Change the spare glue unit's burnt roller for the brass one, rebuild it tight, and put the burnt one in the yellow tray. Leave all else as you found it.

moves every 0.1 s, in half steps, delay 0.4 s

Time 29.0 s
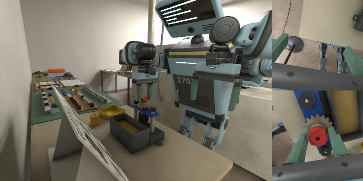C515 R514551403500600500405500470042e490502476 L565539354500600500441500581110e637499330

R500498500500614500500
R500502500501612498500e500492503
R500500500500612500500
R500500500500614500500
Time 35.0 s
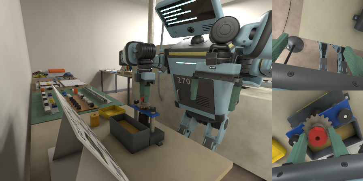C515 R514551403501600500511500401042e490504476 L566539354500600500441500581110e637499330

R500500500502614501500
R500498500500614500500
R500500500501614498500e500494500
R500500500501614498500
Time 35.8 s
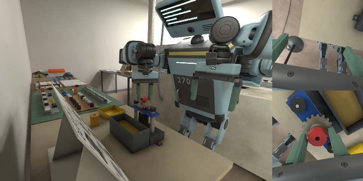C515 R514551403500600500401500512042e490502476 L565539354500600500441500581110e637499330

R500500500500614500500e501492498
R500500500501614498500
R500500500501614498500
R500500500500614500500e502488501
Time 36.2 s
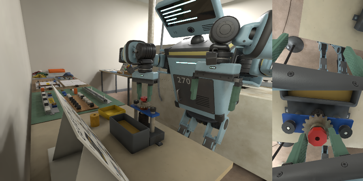C515 R514551403500600500443500582042e490501476 L566539354500600500441500581110e637499330

R500500500502614501500
R500500500500606500500
R500502500500566500500
R500500500500524500500
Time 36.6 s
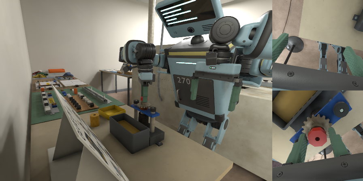C515 R514551403500600500513500599042e490499476 L565539354500600500441500581110e637499330

hold
hold
R500498500500498500480
hold
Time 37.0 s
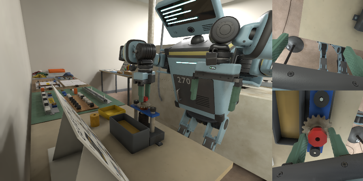C515 R514551403500600500560500580042e490498476 L565539354500600500441500581110e637498330

R500500500500500500500
hold
R500500500500492500500
R500500500500454500500e500498500
R500500500500414500500
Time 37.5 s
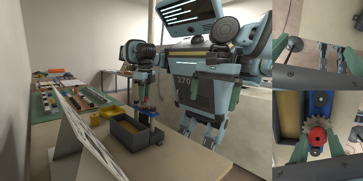C515 R514551403500600500560500580034e490498476 L565539354500600500441500581110e637498330

R500500500500396500500
R500500500498392499500e499506502
R500498500498390499500
R500498500500390500500
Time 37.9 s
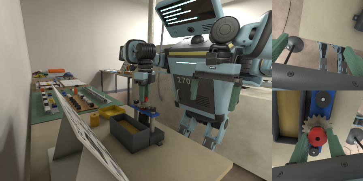C515 R514551403500600500531500595034e490498476 L566539354500600500441500581110e637499330

R500498500498390499500
R500498500498390499500e498504503
R500498500498390499500
R500498500498390499500
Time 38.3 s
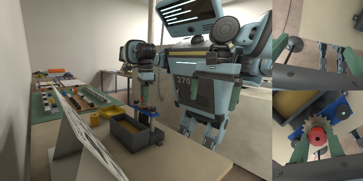C515 R514551403500600501452499588034e490500476 L566539354500600500441500581110e637498330

R500498500498390499500e499504502
R500498500498390499500
R500498500498390499500
R500496500498392499500
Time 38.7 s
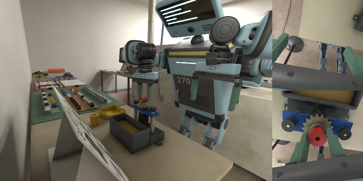C515 R514551403500600500403500525034e490502476 L566539354500600500441500581110e637499330

R500496500500392500500e500500500
R499500502500390500500
R500500500500390500500
R500500500500390500500e500502500
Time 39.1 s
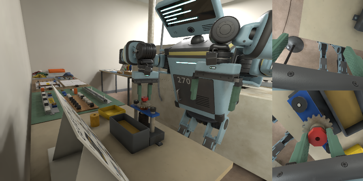C515 R514551403500600500410500455034e490503476 L566539354500600500441500581110e637498330

R500500500500390500500
R500500500500398500500
R500500500500436500500
R500500500500476500500
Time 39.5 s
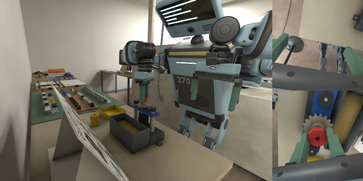C515 R513550403500600500471500404034e490504476 L566539354500600500441500581110e637499330

hold
hold
R502484501
R500470507500508500500e499472509 L498500503
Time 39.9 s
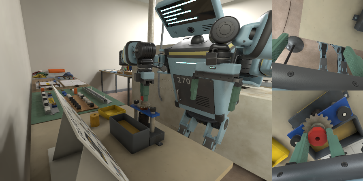C515 R513550403500600501530501405034e490505475 L565539354500600500441500581110e637499330

R490474537500546500500e488438541 L479500522
R480490575500588500500e475438576 L457502543500500500460
R474514597500610500500e467470597 L430504566500500500460
R473538602500612500500e468500598 L413506583500500500460
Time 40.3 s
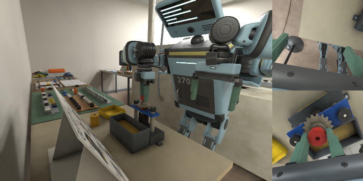C515 R514548403500600501529500404034e490502476 L565539354500600500441500581110e637498330

R476556598501614498500e472516596 L404510591500500500463
R476568594501616498500e478524595 L403512593
R478578588501618498500e485534585 L405514594
R481582580500618500500e491538577 L403512593
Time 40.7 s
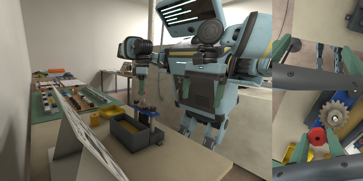C515 R510548419500600500466500406034e484495494 L554539365500600500441500581086e620496333

R484596570502618501500e494544563 L404518591
R485602558503618500500e497550552 L409520587
R490594537501618498500e499550532 L428516569
R496584519500616500500e501548513 L449512547
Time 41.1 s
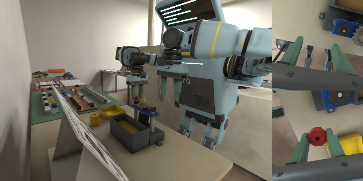C515 R505563439500600500406500465034e480501514 L534542385500600500441500581056e594494343

R500564507499594502500e502538501 L474506523502500501500
R502542501500566500500
R500522500500536500500 L500500500
R500508500
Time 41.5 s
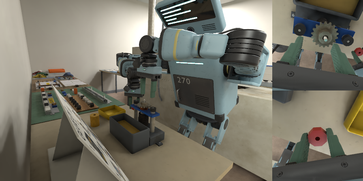C515 R502584450501600500413501550034e480512521 L516546402500600499441501581056e577496357

hold
hold
L506518495500500500488
L510534493
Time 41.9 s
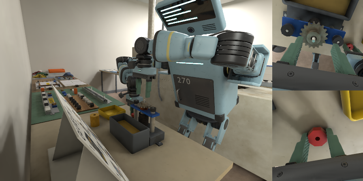C515 R502592451500600500441500581034e480516521 L514546403500600500441500581056e576496358

L510544493
L504540495
L501526498
hold
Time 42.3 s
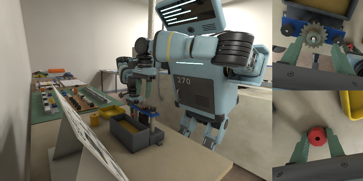C515 R502592451500600500441500581034e480516521 L515549403500600500441500581046e577498357

hold
hold
R500502500500500500512 L500500500500500500479
hold
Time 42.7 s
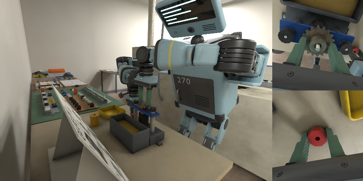C515 R502592451500600500441500581034e480516521 L516555402500600500441500581044e577501356

hold
hold
L500490500
L500476500
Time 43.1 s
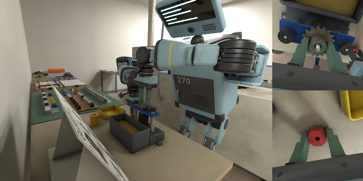C515 R502593451500600500441500581046e480516521 L516555402500600500441500581031e577501356

R500484500 L500454500
R500462500 L500436500
R500434493500500500504 L523440489
R505410479e498452489 L564466470
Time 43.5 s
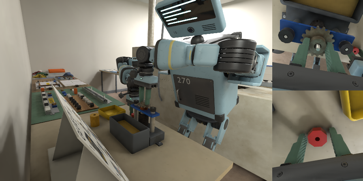C515 R502592451500600500441500581046e480516521 L516552402500600500441500581031e577500356

R511396458e500444463 L597494452
R517394436e502446440 L611514442
R520400421e505450425 L611536442
R522408412e513452411 L605556448
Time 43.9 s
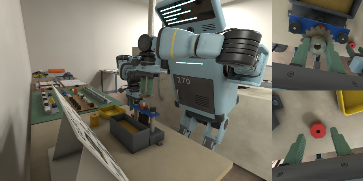C515 R502579449500600499441501581050e480509521 L521542399500600500441500581031e582494352

R523418403 L595574455
R526426396 L581592460
R527446391 L565608468e568552475
R526470386 L548616475e551552485
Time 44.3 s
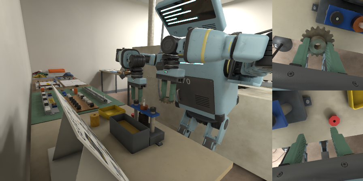C515 R506558433500600500441500581050e481498505 L545549387499600500441500581031e603499337

R521514409 L529614484498500499500e527552493
R511560454 L516604492
R500578490e499534487 L506582499
R498560503 L500556500
